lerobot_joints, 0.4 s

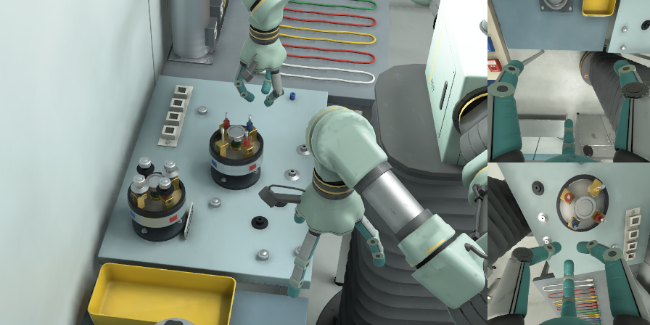R joints 108 33 -107 115 -107 92 -79, 437 -129 189, 0 1 -100, 64 -77 0, 29, tips 0 -22 146, 20 12 146, -19 11 146. L joints 126 78 -95 119 -128 148 -79, 328 412 329, 0 0 -100, 45 -89 0, 142, tips 0 82 147, 71 -41 147, -71 -41 147. Torso joints 385. Base. Camera 429 1178 1266, 2 -71 -70, -100 -5 2
{"right_j1.pos": 107.8, "right_j2.pos": 33.4, "right_j3.pos": -106.8, "right_j4.pos": 115.1, "right_j5.pos": -106.8, "right_j6.pos": 92.4, "right_j7.pos": -79.2, "right_grip.pos": 20, "right_thumb_x.pos": 0.0, "right_thumb_y.pos": -22.2, "right_thumb_z.pos": 146.4, "right_index_x.pos": 19.7, "right_index_y.pos": 11.6, "right_index_z.pos": 146.5, "right_middle_x.pos": -19.2, "right_middle_y.pos": 11.3, "right_middle_z.pos": 146.3, "left_j1.pos": 126.0, "left_j2.pos": 78.0, "left_j3.pos": -94.6, "left_j4.pos": 118.8, "left_j5.pos": -128.2, "left_j6.pos": 148.3, "left_j7.pos": -79.0, "left_grip.pos": 100, "left_thumb_x.pos": 0.0, "left_thumb_y.pos": 82.0, "left_thumb_z.pos": 146.6, "left_index_x.pos": 71.1, "left_index_y.pos": -41.1, "left_index_z.pos": 146.5, "left_middle_x.pos": -71.1, "left_middle_y.pos": -41.0, "left_middle_z.pos": 146.5, "t1.pos": 385.4, "forward.pos": 0.0, "left.pos": 0.0, "turn_left.pos": 0.0}

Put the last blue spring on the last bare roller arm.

{"right_j1.pos": 106.1, "right_j2.pos": 52.2, "right_j3.pos": -114.6, "right_j4.pos": 125.8, "right_j5.pos": -114.8, "right_j6.pos": 88.9, "right_j7.pos": -85.0, "right_grip.pos": 21, "right_thumb_x.pos": 0.0, "right_thumb_y.pos": -22.6, "right_thumb_z.pos": 146.9, "right_index_x.pos": 19.9, "right_index_y.pos": 11.7, "right_index_z.pos": 146.4, "right_middle_x.pos": -19.6, "right_middle_y.pos": 11.6, "right_middle_z.pos": 146.4, "left_j1.pos": 126.0, "left_j2.pos": 78.1, "left_j3.pos": -94.7, "left_j4.pos": 118.6, "left_j5.pos": -128.3, "left_j6.pos": 148.3, "left_j7.pos": -79.2, "left_grip.pos": 100, "left_thumb_x.pos": 0.0, "left_thumb_y.pos": 82.0, "left_thumb_z.pos": 146.6, "left_index_x.pos": 71.1, "left_index_y.pos": -41.1, "left_index_z.pos": 146.5, "left_middle_x.pos": -71.1, "left_middle_y.pos": -41.0, "left_middle_z.pos": 146.5, "t1.pos": 385.3, "forward.pos": 0.0, "left.pos": -0.1, "turn_left.pos": 0.0}
